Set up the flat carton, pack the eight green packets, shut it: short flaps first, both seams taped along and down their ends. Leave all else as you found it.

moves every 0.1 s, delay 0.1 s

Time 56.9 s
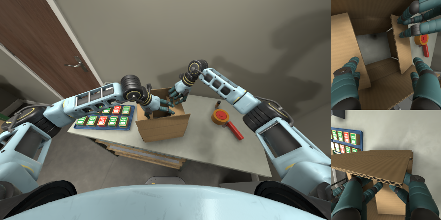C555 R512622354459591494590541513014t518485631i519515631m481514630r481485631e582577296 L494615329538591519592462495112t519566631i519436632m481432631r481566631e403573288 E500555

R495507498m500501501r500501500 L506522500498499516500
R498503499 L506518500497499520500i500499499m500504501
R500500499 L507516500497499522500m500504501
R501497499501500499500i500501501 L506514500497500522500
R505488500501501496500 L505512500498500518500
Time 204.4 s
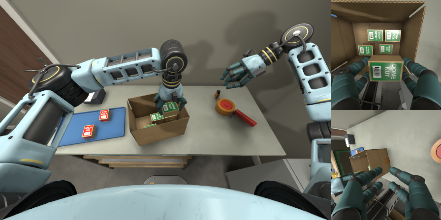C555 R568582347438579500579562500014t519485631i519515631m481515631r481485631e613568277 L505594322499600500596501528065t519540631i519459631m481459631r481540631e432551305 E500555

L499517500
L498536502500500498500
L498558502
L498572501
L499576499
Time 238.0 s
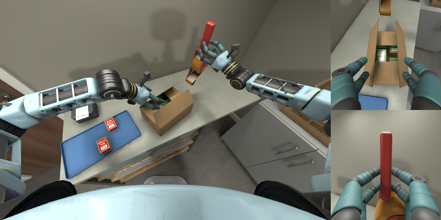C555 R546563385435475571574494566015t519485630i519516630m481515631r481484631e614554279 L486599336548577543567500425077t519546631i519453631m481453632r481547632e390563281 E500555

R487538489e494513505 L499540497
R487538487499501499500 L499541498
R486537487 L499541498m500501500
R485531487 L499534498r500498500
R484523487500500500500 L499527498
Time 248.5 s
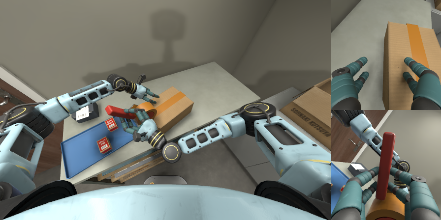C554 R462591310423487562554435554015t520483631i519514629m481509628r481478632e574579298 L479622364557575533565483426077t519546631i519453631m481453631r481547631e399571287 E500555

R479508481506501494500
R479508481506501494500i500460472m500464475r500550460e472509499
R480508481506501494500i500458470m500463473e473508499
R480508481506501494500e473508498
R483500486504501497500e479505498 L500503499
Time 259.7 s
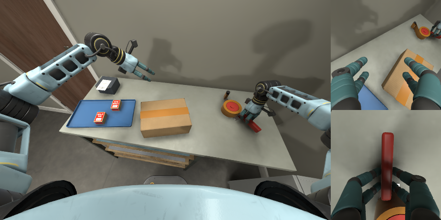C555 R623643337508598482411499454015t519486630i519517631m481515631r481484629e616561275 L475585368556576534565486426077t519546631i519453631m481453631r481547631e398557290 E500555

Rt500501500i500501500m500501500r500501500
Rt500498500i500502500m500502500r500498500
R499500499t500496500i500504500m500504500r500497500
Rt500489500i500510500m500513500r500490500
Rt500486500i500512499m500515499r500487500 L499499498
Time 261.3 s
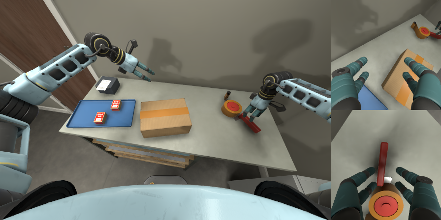C555 R620628333507599484416498446042t519470631i519529631m481529631r481471631e620555269 L475585368556576534565486426077t519546631i519453631m481453631r481547631e398557289 E500555

R465456464505474509500
R465458465505474509500
R467462468504476509500
R474471475503481507500
R484483485
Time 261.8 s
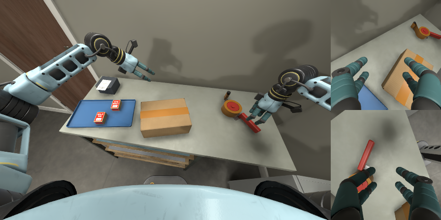C555 R606610320500600494441495420042t519470631i519529631m481529631r481471631e627550251 L475585368556576534565486426077t519546631i519453631m481453631r481547631e398557290 E500555

hold
R498497497499498501500
hold
hold
hold
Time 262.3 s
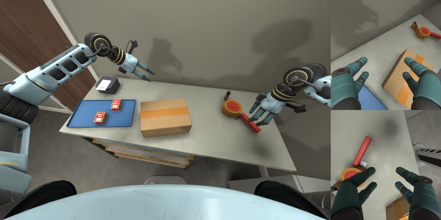C555 R603608317498600494447494416042t519470631i519529631m481529631r481471631e628549247 L475585368555576534565486426077t519546631i519453631m481453631r481547631e398557289 E500555

hold
hold
hold
hold
R499500499
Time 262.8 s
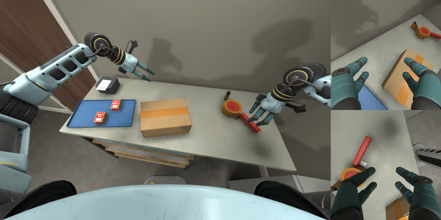C555 R603607317498600494447493416042t519470631i519529631m481529631r481471631e628549247 L475585368555576534565486426077t519546631i519453631m481453631r481547631e398557290 E500555

hold
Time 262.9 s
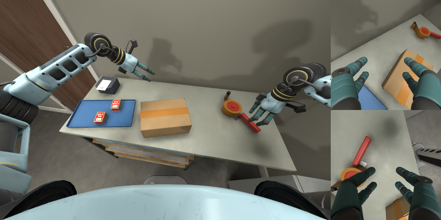C555 R603607317497600494447493416042t519470631i519529631m481529631r481471631e628549247 L475585368555576534565486426077t519546631i519453631m481453631r481547631e398557290 E500555

hold
R499499499
done
